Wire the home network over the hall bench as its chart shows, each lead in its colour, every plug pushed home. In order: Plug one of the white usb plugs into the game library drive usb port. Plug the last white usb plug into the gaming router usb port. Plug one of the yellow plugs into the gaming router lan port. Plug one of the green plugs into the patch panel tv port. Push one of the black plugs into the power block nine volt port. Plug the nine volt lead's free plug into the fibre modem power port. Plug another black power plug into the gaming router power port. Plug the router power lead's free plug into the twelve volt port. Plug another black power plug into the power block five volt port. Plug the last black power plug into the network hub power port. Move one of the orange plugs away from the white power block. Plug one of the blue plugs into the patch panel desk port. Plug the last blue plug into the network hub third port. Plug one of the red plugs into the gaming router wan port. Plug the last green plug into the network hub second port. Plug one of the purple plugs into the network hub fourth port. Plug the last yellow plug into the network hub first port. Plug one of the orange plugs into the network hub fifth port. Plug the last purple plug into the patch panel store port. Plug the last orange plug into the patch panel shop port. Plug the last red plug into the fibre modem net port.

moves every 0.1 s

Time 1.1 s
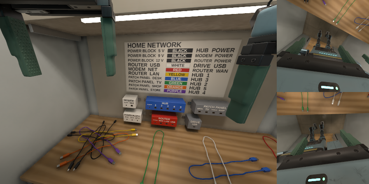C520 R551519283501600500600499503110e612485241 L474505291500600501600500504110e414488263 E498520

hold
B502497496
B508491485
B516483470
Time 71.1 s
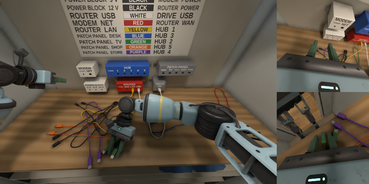C540 R476618290473571434407500538028e563569301 L405566355507565576600500491034e377583261 E500540

R502500505
R502500505500500500497
R502500505
R501500504
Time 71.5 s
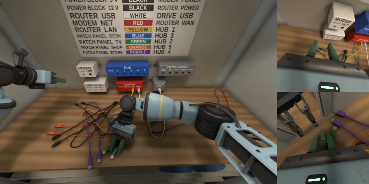C540 R477618292473570434407500538025e563569301 L405566355507565576600500491034e377583261 E500540

hold
hold
hold
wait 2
R500501500500500500475
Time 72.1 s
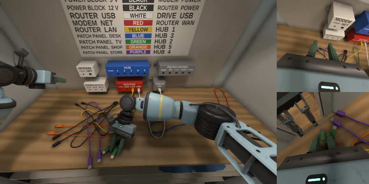C540 R477618292473571434407500538025e563569301 L405566355507565576600500491034e377583261 E500540

hold
hold
hold
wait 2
R503490506
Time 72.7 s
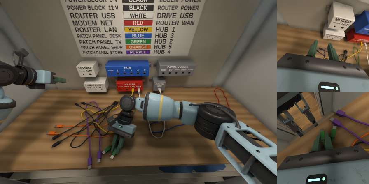C540 R477618292473571434407500538014e563569301 L405566355507565576600500491034e377583261 E500540

R506478512501501500500e504485505
R510467520502504499500e511477506
R514462525503508498500e518474505
R518468527506517497500e532474503
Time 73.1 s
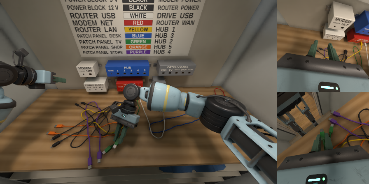C540 R481606300470573438410500544014e568561303 L405566355507565576600500491034e377583261 E500540

R522478527508526495500
R525484525509530493500
R525486525508531491500
R525487524506531491500e533472493
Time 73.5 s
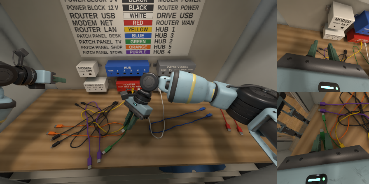C540 R490597311457583464436500577014e585551302 L405566355507565576600500491034e376583261 E500540

R526487525505531492500
R527486525503532493500
R527486525502533494500
R528485525501533495500e521477489
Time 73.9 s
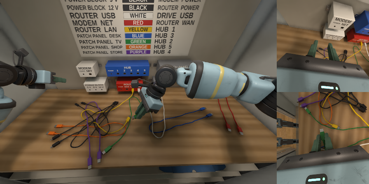C540 R500592321455588487473500596014e598540298 L405566355507565576600500491034e377583261 E500540

R528485524500533496500e520477488
R528485524499533497500e519482488
R529485524499533499500e518486488
R529485525500533501500e518486487
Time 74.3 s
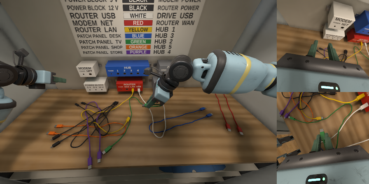C540 R512586332459591509522500598014e606532293 L405566355507565576600500491034e377583261 E500540

R528484525502533503500e518486486
R528484524503533504500
R529484524503533504500
R529484525505532505500
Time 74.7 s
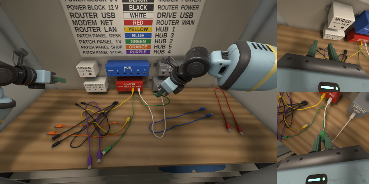C540 R526578343465587534570500572014e613527287 L405566355507565576600500491034e377582261 E500540

R529485524507532505500
R529484523509531505500e509493491
R529484523511531505500e505491493
R527486522511528504500
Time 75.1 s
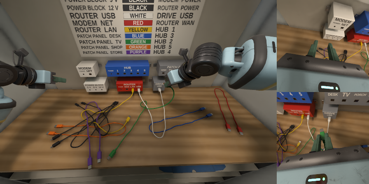C540 R537572353478580555592500538014e617524284 L405566355507565576600500491034e377583261 E500540

R524490521509525502500
R519497526507520501500
R513506529506514500500
R507513527503508500500
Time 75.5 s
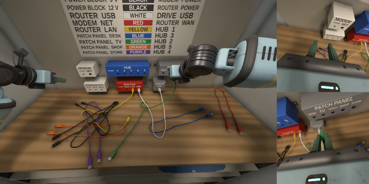C540 R547570365498571570600500503014e614525286 L405566355507565576600500491034e377583261 E500540

R503514523
R501512518e493503506
R500509512e495502504
R499504506
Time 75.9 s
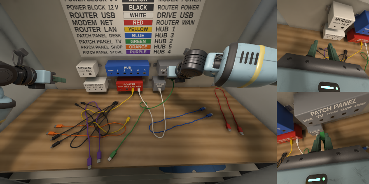C540 R548574373500571571600500501014e610527289 L405566355507565576600500491034e377582261 E500540

hold
hold
hold
hold
hold
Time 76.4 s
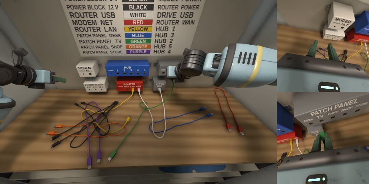C540 R548575373500571571600500501014e610527289 L405566354507565576600500491034e377582261 E500540

R501500502
R501499505
R501499506
R501499505
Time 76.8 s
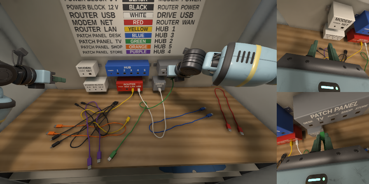C540 R548574375500571571600500501014e610527289 L405566354507565576600500491034e377582261 E500540

R501499505
R501499505
R502499506
R502499506
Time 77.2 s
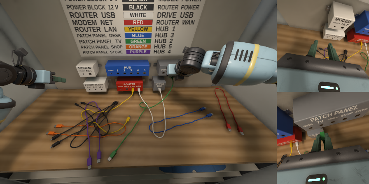C540 R549574377500571571600500501014e609528290 L405566354507565576600500491034e377582261 E500540

R501499506
R501499505
R500499505
R500500506
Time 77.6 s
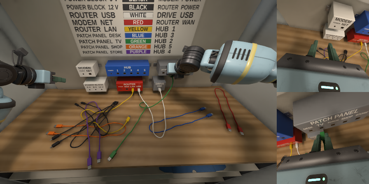C540 R549574380500571571600500501014e608528291 L405566354507565576600500491034e377582261 E500540

R500500506
R500500506
R500499506
R500500507
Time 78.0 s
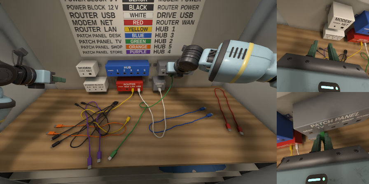C540 R549574382500571570600500501014e606528292 L405566355507565576600500491034e377582261 E500540

R500500508501500501500
R500500508
R500500509
R500500511
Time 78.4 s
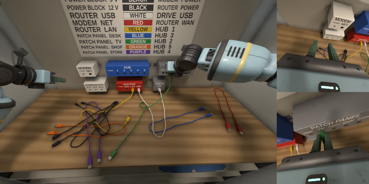C540 R549574384499571570600500501014e605529293 L405566355507565576600500491034e377582262 E500540

R500500512e495497502
R500501501500500500500e499500501
R500501502501500500500
hold
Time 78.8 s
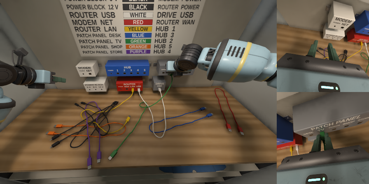C540 R549573384499571570600500501014e605529292 L405566354507565576600500491034e377582261 E500540

hold
hold
hold
R500501501500500500500
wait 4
R500500500
hold
hold
hold
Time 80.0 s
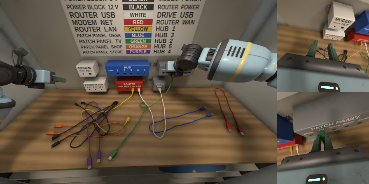C540 R549573384499571570600500501014e606529292 L405566354507565576600500491034e377582261 E500540

R500500500500500500512 L501505502500495500500
L502512504499489500500
L504519506498483500500
L505523507498478500500
